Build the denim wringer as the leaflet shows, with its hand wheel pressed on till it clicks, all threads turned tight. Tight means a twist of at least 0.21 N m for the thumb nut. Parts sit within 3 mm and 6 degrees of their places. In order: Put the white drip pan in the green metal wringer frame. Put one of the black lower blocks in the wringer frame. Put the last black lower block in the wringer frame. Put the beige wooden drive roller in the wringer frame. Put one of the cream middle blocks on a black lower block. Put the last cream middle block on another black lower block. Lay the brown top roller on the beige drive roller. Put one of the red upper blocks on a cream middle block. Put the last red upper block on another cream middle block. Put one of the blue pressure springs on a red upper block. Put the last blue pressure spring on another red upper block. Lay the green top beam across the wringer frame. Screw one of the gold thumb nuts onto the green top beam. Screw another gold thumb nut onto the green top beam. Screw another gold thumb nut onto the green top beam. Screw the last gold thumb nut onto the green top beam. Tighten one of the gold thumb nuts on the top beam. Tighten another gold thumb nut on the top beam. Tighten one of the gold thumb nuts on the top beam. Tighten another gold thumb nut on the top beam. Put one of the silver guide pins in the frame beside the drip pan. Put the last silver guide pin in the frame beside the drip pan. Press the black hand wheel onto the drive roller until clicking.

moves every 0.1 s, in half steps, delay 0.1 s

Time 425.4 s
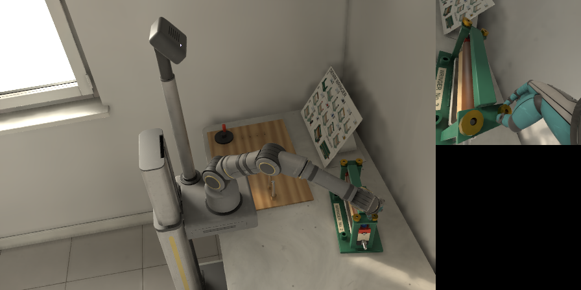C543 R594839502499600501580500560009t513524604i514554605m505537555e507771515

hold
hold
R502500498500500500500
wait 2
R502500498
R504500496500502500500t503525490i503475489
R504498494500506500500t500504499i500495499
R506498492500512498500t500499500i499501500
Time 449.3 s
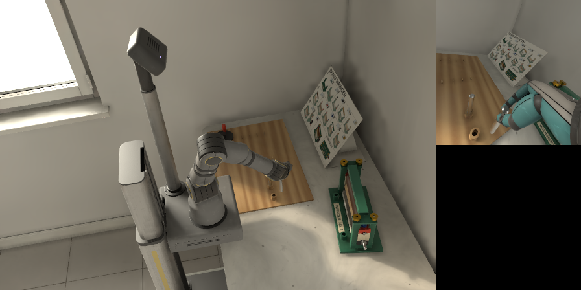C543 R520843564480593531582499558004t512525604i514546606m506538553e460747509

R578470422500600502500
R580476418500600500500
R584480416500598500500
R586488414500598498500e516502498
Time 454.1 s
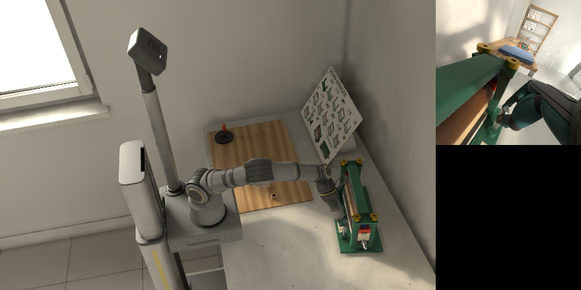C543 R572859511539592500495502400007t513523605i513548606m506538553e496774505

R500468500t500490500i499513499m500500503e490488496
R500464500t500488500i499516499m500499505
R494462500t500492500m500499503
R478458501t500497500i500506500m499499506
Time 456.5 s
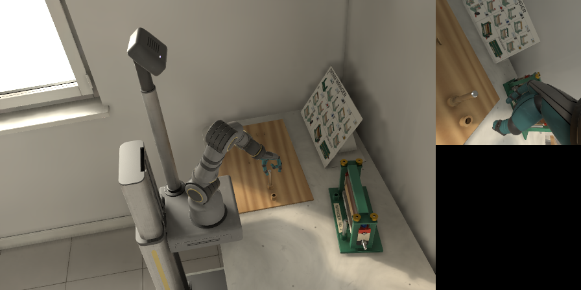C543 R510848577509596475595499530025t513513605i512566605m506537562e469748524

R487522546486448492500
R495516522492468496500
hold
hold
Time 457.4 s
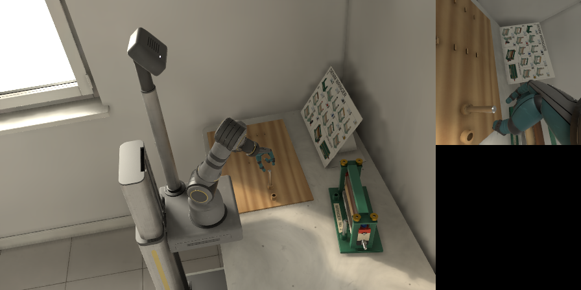C543 R507852587523593471579500561025t513513605i512566605m506537562e475750528

R506544502t500505500e554536517
R504542500t500505500i500494500e550534517
R502536500t500505500i500494500
R500530498t500505500i500494500
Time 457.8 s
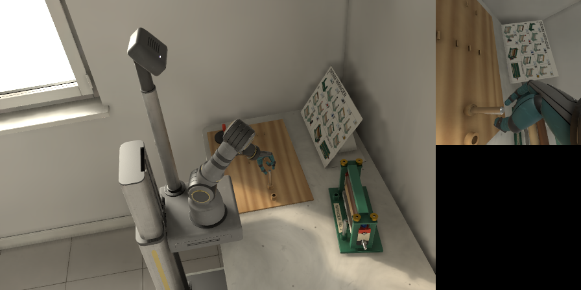C543 R508858587523593470580499560017t513518605i513559606m506537562e482755531

R500522498t500505500i500494500
Rt500505500i501494500
Rt500505500i501494500
Rt500505500i501494500
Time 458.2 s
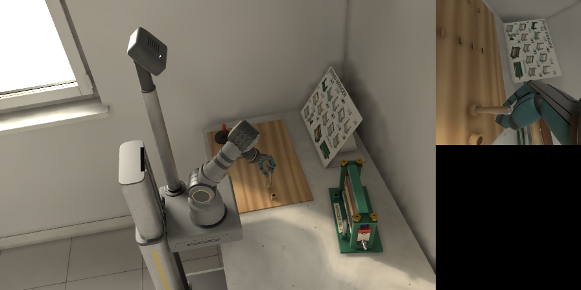C543 R508862587523593470580499560007t513524605i513552606m506537562e486758533

Rt500506500i501494500
Rt500503499i500496499
Rt501507498i501493497m500500499
Rt501511496i502489495m500500497
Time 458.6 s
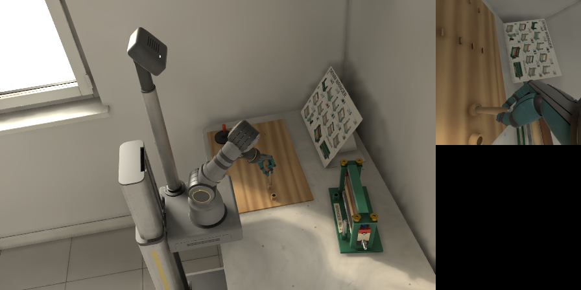C543 R508862587523593471580499560004t513526605i513549606m506537562e486758533

Rt501512496i502489495
Rt501512496i502488496m500500497
Rt501507498i501493498m500500497
R502496500t500506499i500494499
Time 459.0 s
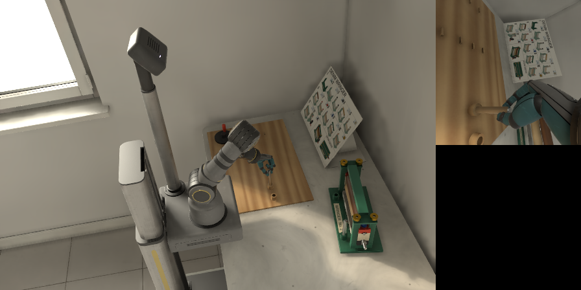C543 R508862587523593470580499560003t513527604i514548605m506537559e486758533

R500486500m500500498
R500470500
R502454500500498502500i501493498
R504446498
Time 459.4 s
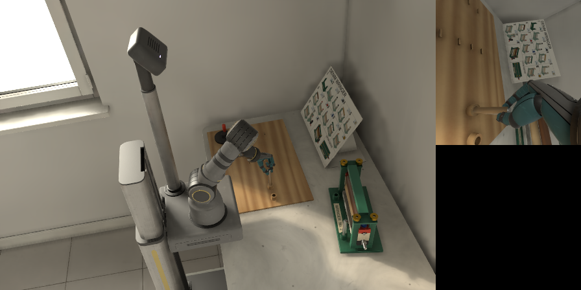C543 R508859587523593470580499560003t513527605i513549606m506537556e484757532

R522450493500492502500
R549464481500482500500t501508497i502492497e461476459
R583480464500468500500t501509497i502491497m500501499
R613490449500458500500t501510497i502490497m500500498
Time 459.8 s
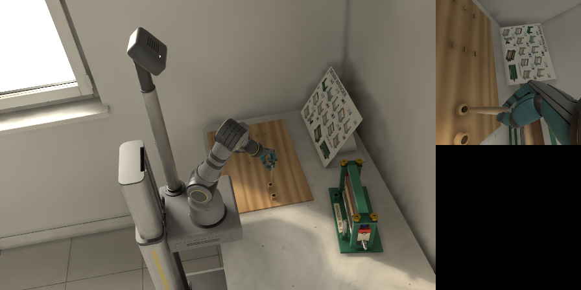C543 R512852586524593472576500565003t513527605i514548606m506537556e476751528

R632492438500454500500t501511497i501489496m500500498
R640492432500452500500t501512496i501488495m500500498e510514440
R634492432500454500500e517518454
R622492439500458500500i502489496e519514481
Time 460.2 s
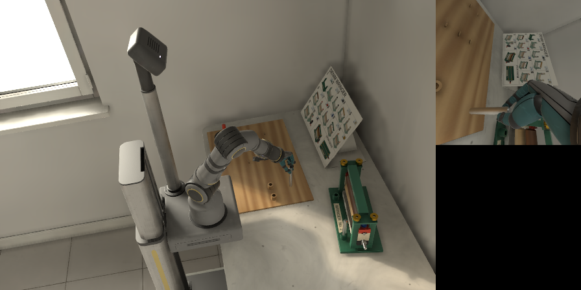C543 R533851577530593478557500582003t513527605i513548606m506537554e475751518

R605492449500464498500e514506512
R591492458500468498500
R587490464500468498500
R591488464500464498500
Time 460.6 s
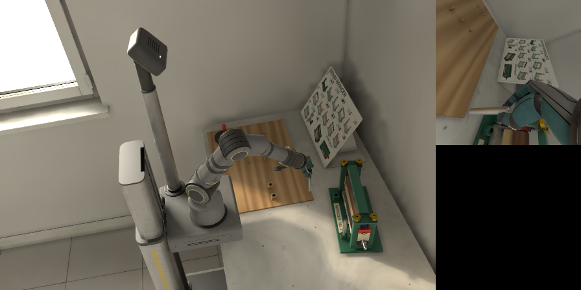C543 R548851570534593484542500591003t513527604i513548606m506537553e478753518

R597490465500460500500
R601496465500458500500
R591504472500460500500
R571510480500466500500
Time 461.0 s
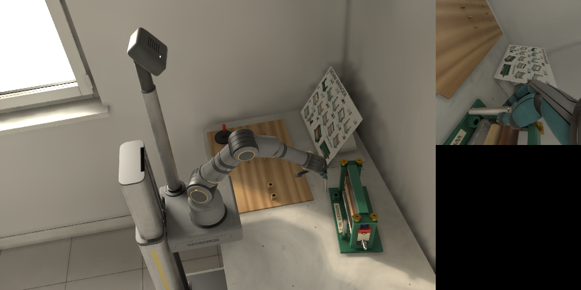C543 R566849564537593493519500598003t513527604i513548606m506537553e485757521

R544510489500474500500
hold
hold
R502498500
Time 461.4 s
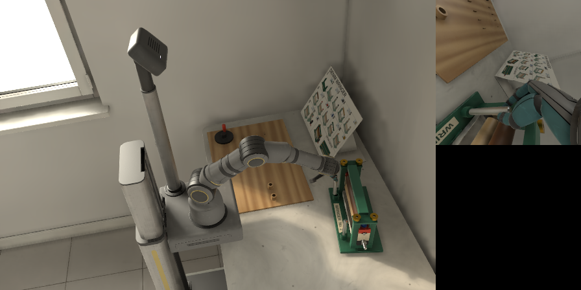C543 R573851562537593498505500600003t513527604i513548606m506537553e493765520

hold
hold
R508504500504500500500
R514510500508502500500
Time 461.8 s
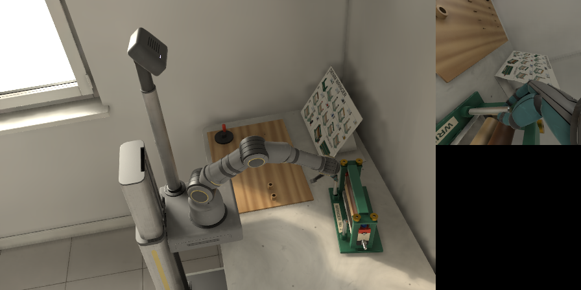C543 R573851562537593498504500600003t513527604i513548606m506537553e493765520

R514514500
R510516500506500500500
R504516500
R502514500
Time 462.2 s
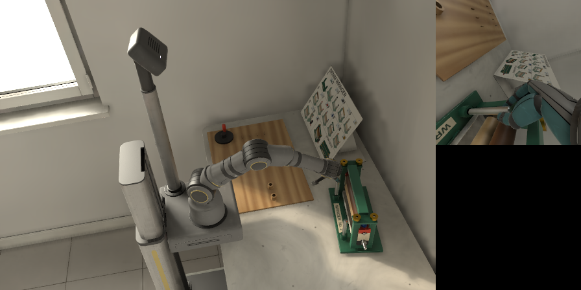C543 R575853563537593501505496600003t513527604i513548606m506537553e495768519

R500510500
hold
hold
hold
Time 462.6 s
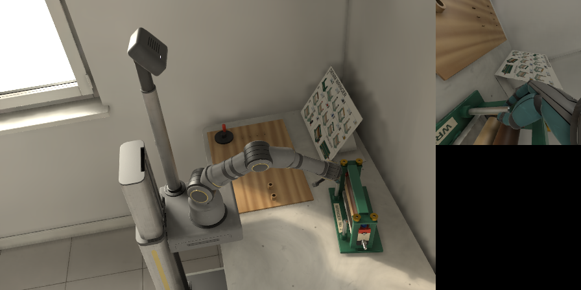C543 R575855563537593502505496600003t513527604i513548606m506537553e496769518

R500508498
R500518498
R500528498500502500500
R500530498
R498524498
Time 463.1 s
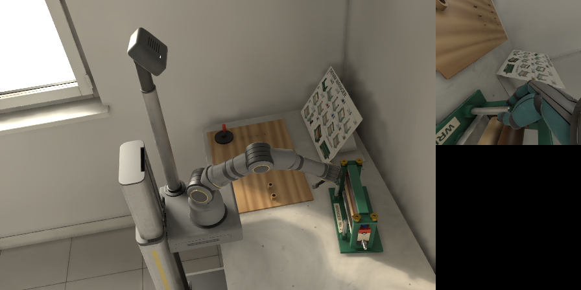C543 R575858563537593502505496600003t513527604i513548606m506537553e497770518

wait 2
R500500500
hold
Rt502511497m500501499
Rt501506499i501494498
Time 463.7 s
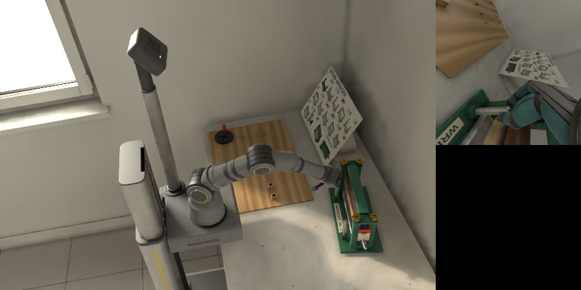C543 R575860563537593502505496600003t513527604i513548606m506537553e498772517

R500498498t500500499i500499500m500499500
R500496498t500499500i500501500m500499501
R500494498t500499500i500502500
R500490500t500498500i500502500
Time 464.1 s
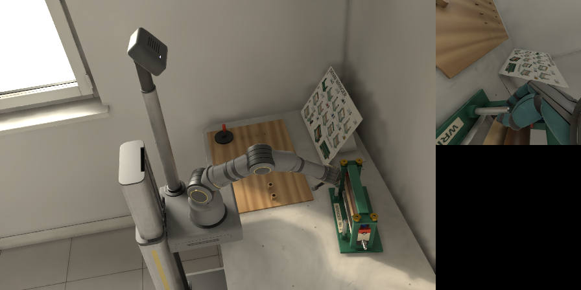C543 R575860563537593502505496600005t513526604i513549606m506537553e498772518

R500484500t500498500i499503500
R500476500500498500500t500492500i499509500m500499502
R500470500t500488500i499514499m500499504
R500466500t500484500i500517499
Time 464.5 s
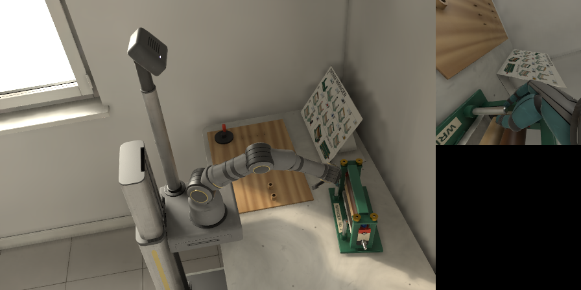C543 R575858563537593502505496600013t512521605i513555606m506537555e497771518

R500464500t500487500i500514500m500500505
R490462500t500492500i500509500m499500505e482474512
R472456501
R450450507500498500500
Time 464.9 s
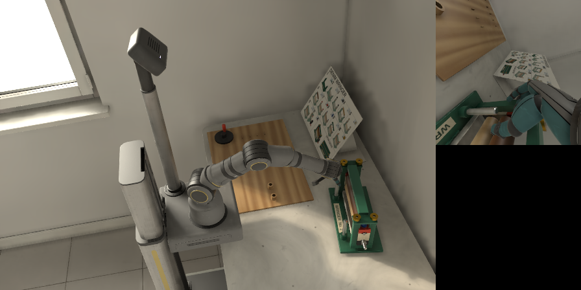C543 R575853563537593502505496600034t512507605i513571606m506536560e495768519

R434440514500496498500
R421432536500492496500
R412426564500488494500
R409426594500484494500
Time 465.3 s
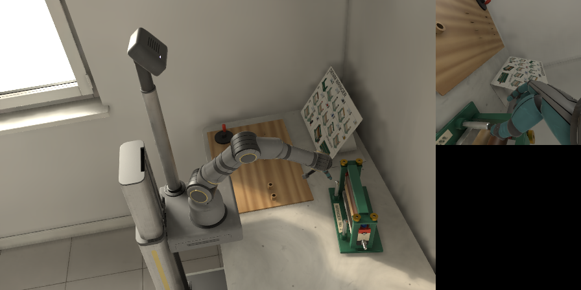C543 R564842566539592503502496600036t512506605i512572605m505536562e486759520

R411430614498484494500
R413438626500484494500
R416444632500484492500
R418452636500482492500
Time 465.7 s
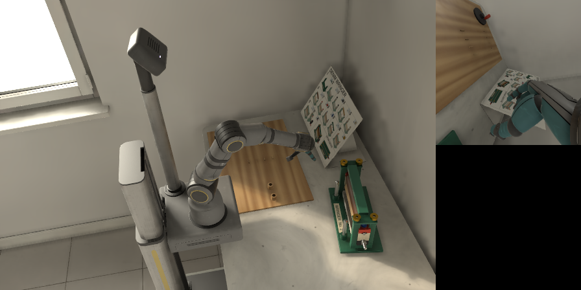C543 R550831584542591506493497600036t512506605i512572605m505536562e475750525

R418456638500482492500
R418462640502482492500
R416468640502482492500
R416474642502480490500
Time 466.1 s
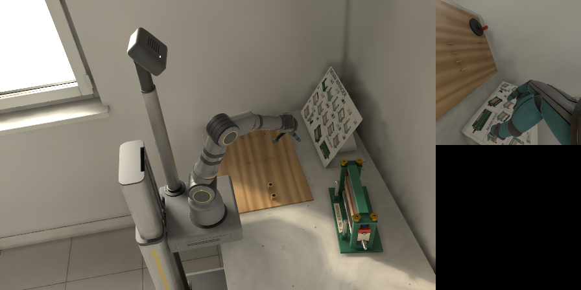C543 R537824607545589510484497599036t512506605i512572605m505536562e469748531

R414480640502480490500
R410486640504478490500
R406492637504478490500
R404500635504476488500
